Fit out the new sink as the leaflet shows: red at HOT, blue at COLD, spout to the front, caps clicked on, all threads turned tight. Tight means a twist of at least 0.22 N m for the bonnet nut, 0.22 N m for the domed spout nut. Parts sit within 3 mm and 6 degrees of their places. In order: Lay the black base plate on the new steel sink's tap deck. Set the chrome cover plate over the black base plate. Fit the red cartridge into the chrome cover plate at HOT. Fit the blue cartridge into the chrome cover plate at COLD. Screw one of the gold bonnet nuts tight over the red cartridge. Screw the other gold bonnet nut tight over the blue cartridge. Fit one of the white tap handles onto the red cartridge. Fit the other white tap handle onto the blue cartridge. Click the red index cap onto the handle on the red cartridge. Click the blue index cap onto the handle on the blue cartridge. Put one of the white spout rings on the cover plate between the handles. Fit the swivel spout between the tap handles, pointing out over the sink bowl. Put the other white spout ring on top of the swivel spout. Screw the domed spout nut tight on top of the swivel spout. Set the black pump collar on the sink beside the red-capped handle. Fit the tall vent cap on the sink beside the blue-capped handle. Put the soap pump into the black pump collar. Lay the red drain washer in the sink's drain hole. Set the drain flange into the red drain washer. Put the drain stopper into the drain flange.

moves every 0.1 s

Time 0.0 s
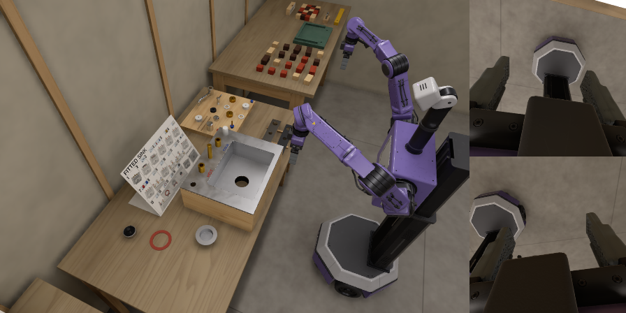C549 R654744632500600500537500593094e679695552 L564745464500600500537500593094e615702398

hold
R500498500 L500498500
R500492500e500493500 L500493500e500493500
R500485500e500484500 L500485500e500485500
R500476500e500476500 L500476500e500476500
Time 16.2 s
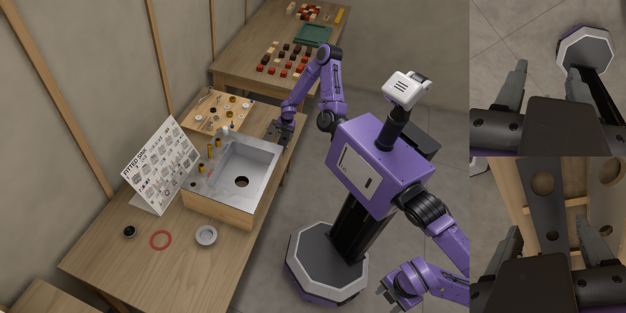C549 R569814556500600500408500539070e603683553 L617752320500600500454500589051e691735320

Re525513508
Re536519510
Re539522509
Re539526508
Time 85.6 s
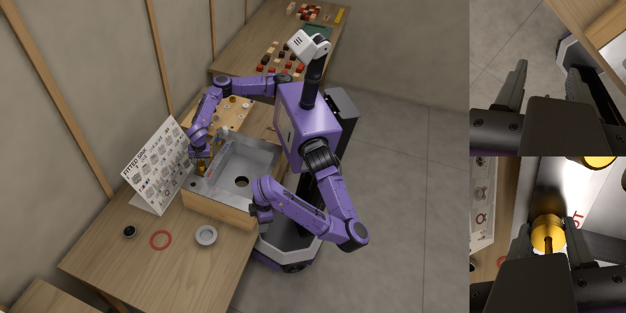C549 R461780476500600500600500496042e484727556 L523752386500600500480500598051e596735366

R500500500500572501500
R500500500500572501500
R500500500500572501500
R500500500500572501500
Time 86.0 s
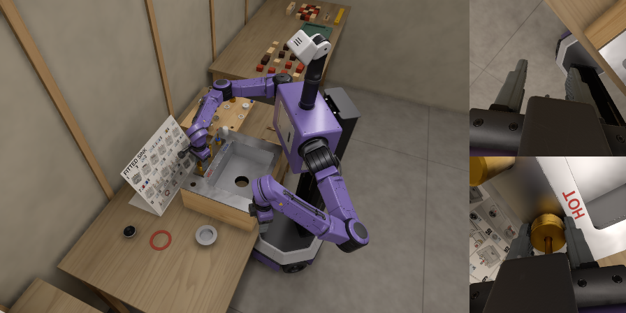C549 R461780476500600500567500426042e484732556 L523752386500600500480500598051e595735366

R500500500500572501500e502517498
R500500500500572501500
R500500501500573501500
R500500501500573500500
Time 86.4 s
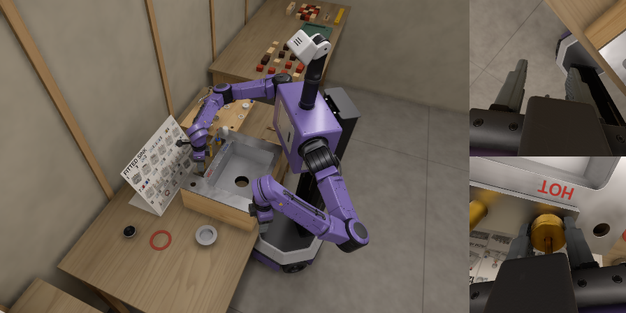C549 R461780476500600500493500400042e485737556 L523752386500600500480500598051e596735366

R500500501500573500500
R500500501500572500500e504519494
R500500501500572500500
R500500500500572500500
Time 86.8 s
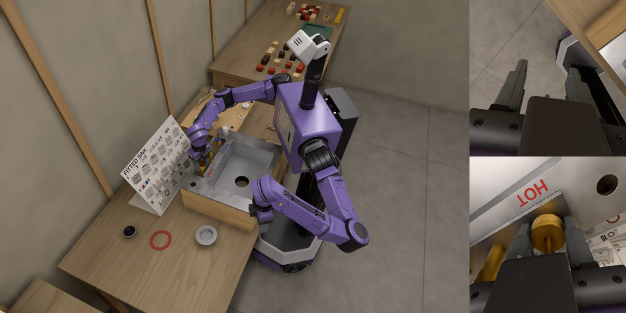C549 R461780476500600500424500435042e486743554 L523752386500600500480500598051e596735366

R500500500500572500500
R500500500500572500500
R500500500500571500500
R500500501500564500500
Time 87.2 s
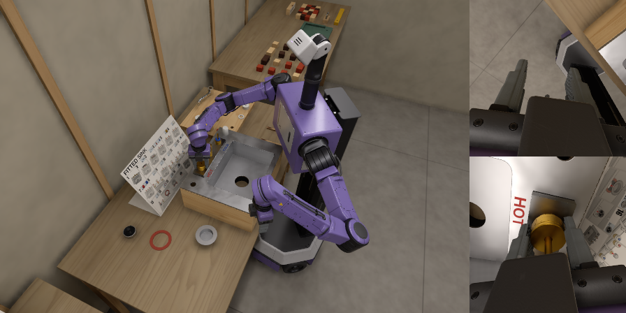C549 R461781476500600501400500509042e488748552 L523752386500600500480500598051e596735366

R500500501500554500500
R500500501500541500500
R500500501500529500500
R500500501500517500500
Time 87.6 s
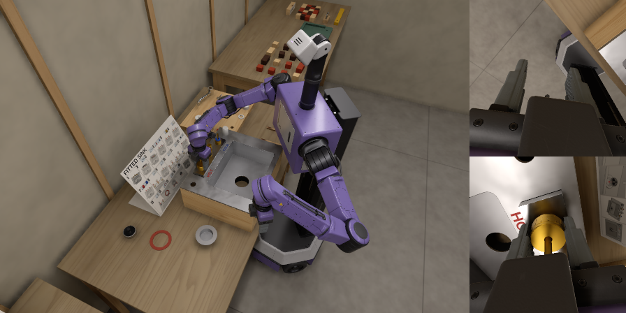C549 R461781476500600500415500552042e489751551 L523752386500600500480500598051e596735366

R500500501500508500513
hold
hold
R501500500
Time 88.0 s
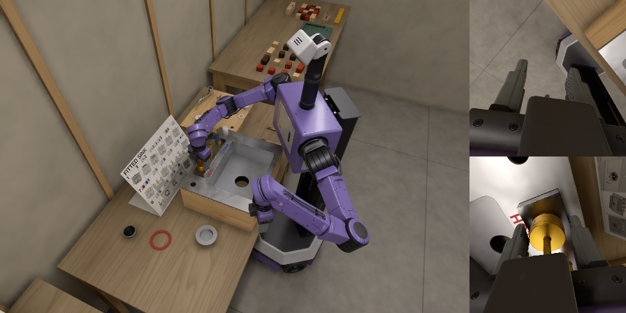C549 R460781476500600500417500556055e489752551 L523752386500600500480500598051e596735366

R501500499500496500500
R501500499500478500500
R500500500500456500500
R500500501500439500500
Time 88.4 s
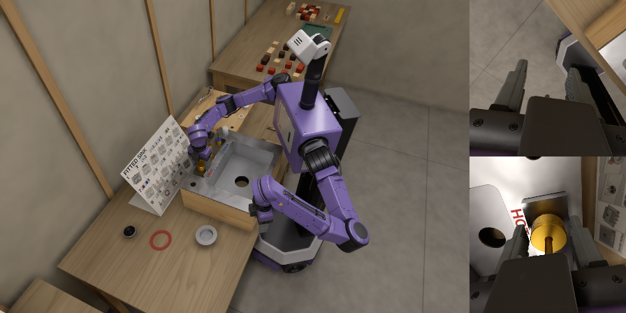C549 R461781476500600501405500531055e489750551 L523752386500600500480500598051e596735366

R500500501500431500500
R500499500500429500500e495485507
R500499500500428500500
R500499500500428500500
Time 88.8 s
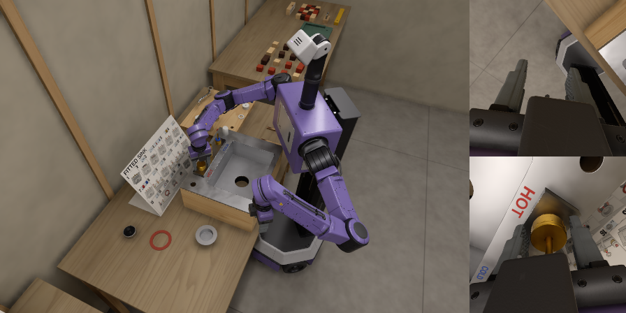C549 R461781476499600501411500455055e487745553 L523752386500600500480500598051e596735366

R500500500500428499500
R500500501500428499500
R500500500500428499500
R500500500500428500500e497485504
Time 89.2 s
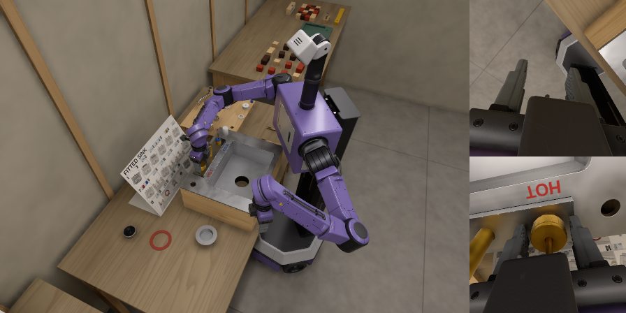C549 R461781476500600501470501405055e486739555 L523752386500600500480500598051e596735366

R500499500499428500500
R500499500499428500500
R500499501500428500500
R500500500500428500500
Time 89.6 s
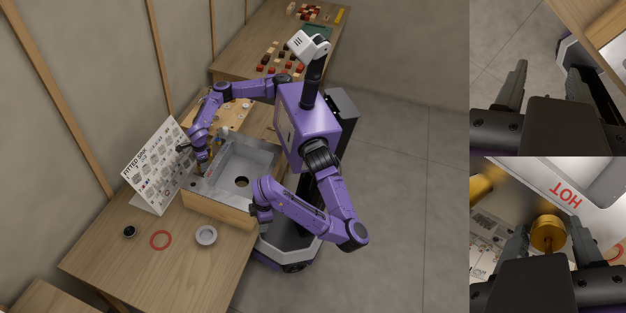C549 R461781476499600500548501412055e485734556 L523752386500600500480500598051e595735366

R500500500500428500500
R500500500500428499500e499488500
R500500500500428499500
R500500501500428500500
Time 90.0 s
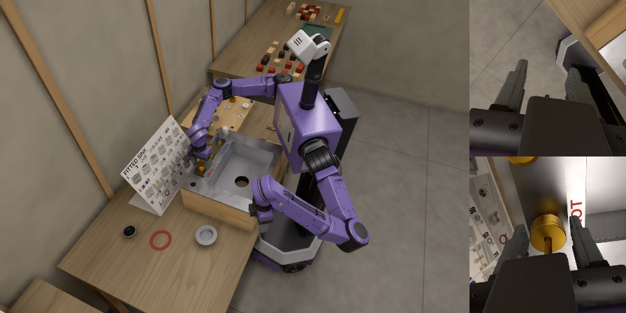C549 R461781476500600500596500473055e484730556 L523752386500600500480500598051e596735366

R500500500500428500500
R500499501500428500500
R500499500500428500500
R500499500500428500500
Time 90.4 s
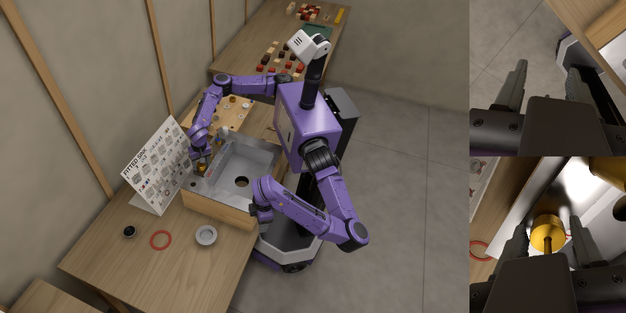C549 R461781476500600500587500550055e484725557 L523752386500600500480500598051e596735366

R500500500500429499500e501490501
R500500500500436499500
R500500500500446500500
R500500500500459500500
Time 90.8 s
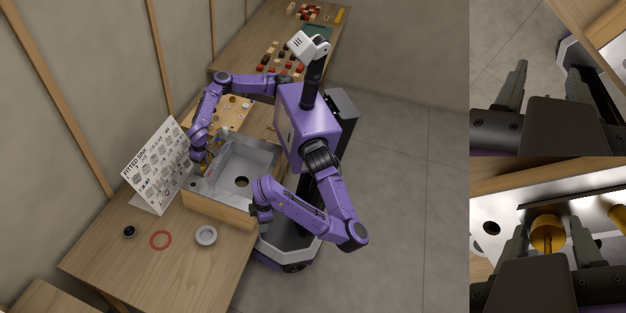C549 R461781476500600500535500594055e484722557 L523752386500600500480500598051e595735366

R500500500500471500500
R500500501500483500500
hold
hold
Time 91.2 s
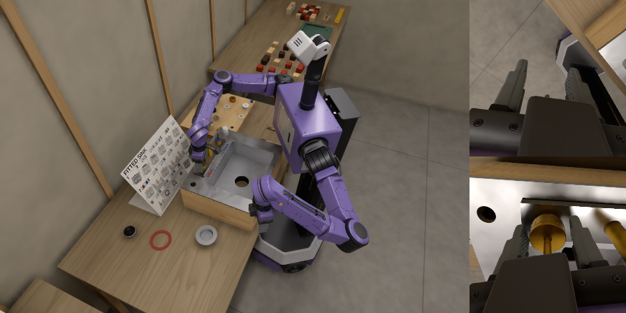C549 R461781476500600500515500599055e484720557 L523752386500600500480500598051e595735366

hold
hold
R500499500500500500460
R500499500500500500460
R500499500501500500460
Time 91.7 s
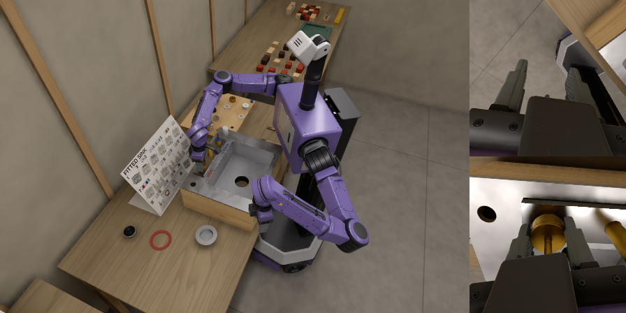C549 R461781476500600500515500599042e484720557 L523752386500600500480500598051e595735366

R500499501500500500490
R500499501500512500490
R500500501500534500490
R500500501500554500500
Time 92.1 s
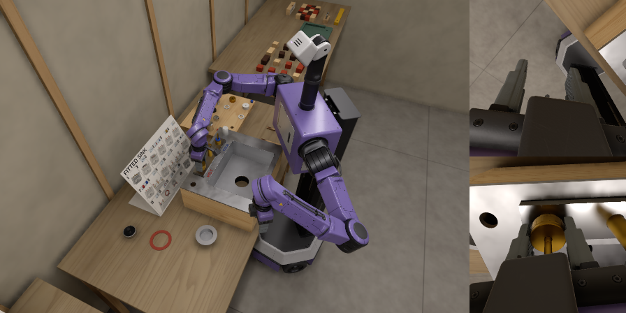C549 R461781476500600500533500594042e484721557 L523752386500600500480500598051e595735366

R500500501500566500500e499511500
R500500501500570500500
R500500501500572500500
R500500501500572500500e500515500 Le501500500
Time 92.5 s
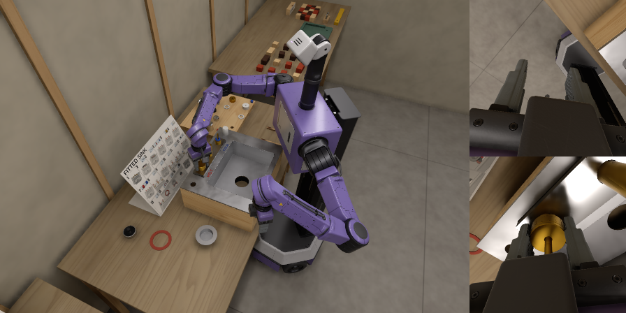C549 R461781476500600500589500545042e484724557 L523752386500600500480500598051e596735366

R500500501500573500500
R500500501500572500500
R500500501500572500500
R500500501500572500500
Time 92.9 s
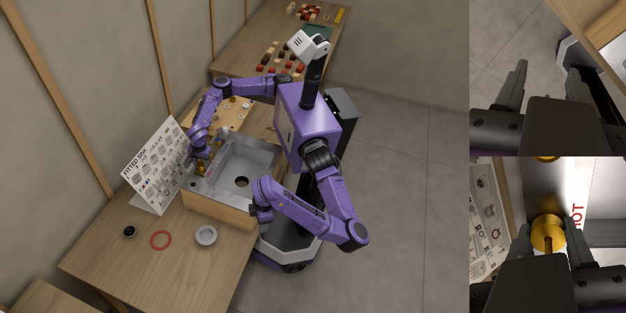C549 R461781476500600500594500467042e484729557 L523752386500600500480500598051e596735366

R500500501500573500500e501517498
R500500501500573500500
R500500501500572500500
R501500501500572501500
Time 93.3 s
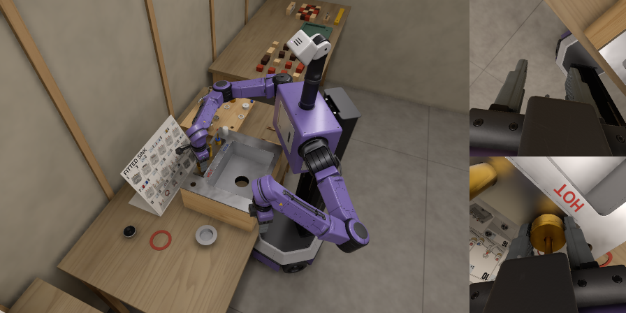C549 R461781476500600500542500409042e485734556 L523752386500600500480500598051e596735366

R501500501500572501500
R501500501500572501500
R501500501500572500500e503518496
R501500500500572500500
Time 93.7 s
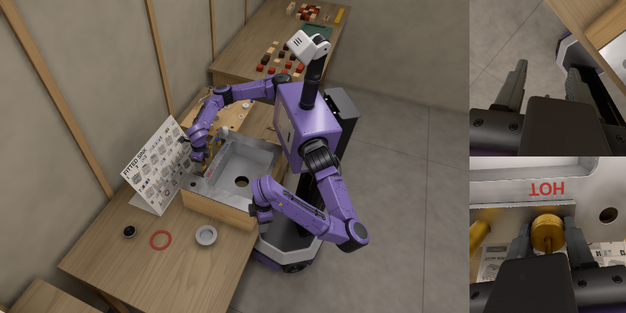C549 R461781476500600500464500407042e485739555 L523752386500600500480500598051e596735366

R501500500500573500500
R501500500500573500500
R500500500500572500500
R500500500500572500500
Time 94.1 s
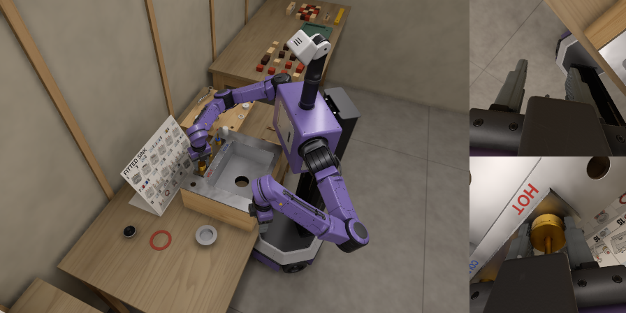C549 R461781476500600501408500461042e487744554 L523752386500600500480500598051e596735366

R500500500500572500500e507520494
R500500500500568501500
R500500500500559501500
R500500500500547501500
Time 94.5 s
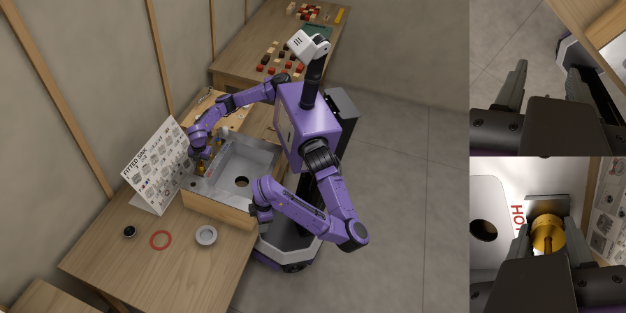C549 R461781476500600501405500532042e488750551 L523752386500600500480500598051e596735366

R500500500499535501500
R500500500499523501500
hold
R500500500500505500513
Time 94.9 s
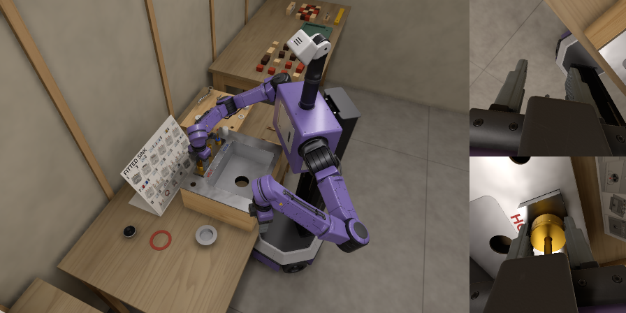C549 R461781476500600500417500555042e489752551 L523752386500600500480500598051e596735366

hold
hold
hold
R500499501500488501500
R500499501500467501500
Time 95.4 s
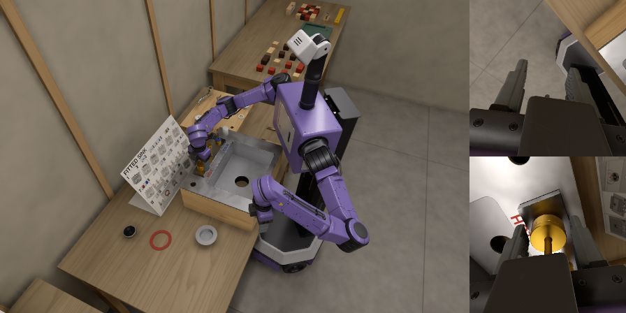C549 R461781476500600500416500554055e489752550 L523752386500600500480500598051e596735366

R500499501500446500500
R500500500500434500500
R500500500500430499500
R500500500500429500500
